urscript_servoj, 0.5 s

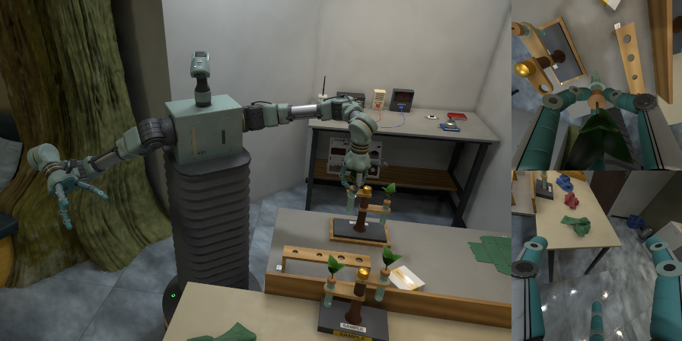R joints -38 46 83 122 -101 94 -141, 287 -505 354, 83 34 -45, 34 -94 -6, 142, tips 0 -82 147, 71 41 147, -71 41 147. L joints 110 60 -100 90 -121 118 -35, 500 405 324, 2 1 -100, 91 -42 1, 21, tips 0 18 146, 16 -8 146, -17 -10 145. Torso joints 452. Base. Camera 1378 -423 1058, -78 38 -50, 43 90 2
servoj([-0.6664, 0.8041, 1.4428, 2.1369, -1.7574, 1.6450, -2.4578]) # right
rq_move(0) # right
set_thumb([0.000, -0.082, 0.147]) # right
set_index([0.071, 0.041, 0.147]) # right
set_middle([-0.071, 0.041, 0.147]) # right
servoj([1.9175, 1.0401, -1.7519, 1.5728, -2.1119, 2.0649, -0.6101]) # left
rq_move(217) # left
set_thumb([0.000, 0.018, 0.146]) # left
set_index([0.016, -0.008, 0.146]) # left
set_middle([-0.017, -0.010, 0.145]) # left
set_torso([0.452])
set_base([0.000, 0.000, 0.0000])

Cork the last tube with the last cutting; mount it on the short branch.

servoj([-0.6661, 0.8046, 1.4417, 2.1368, -1.7580, 1.6444, -2.4573]) # right
servoj([2.0673, 1.1947, -1.8438, 1.6590, -2.1161, 2.1325, -1.1403]) # left
rq_move(244) # left
set_thumb([0.000, 0.004, 0.140]) # left
set_index([-0.004, 0.003, 0.135]) # left
set_middle([0.002, 0.000, 0.136]) # left
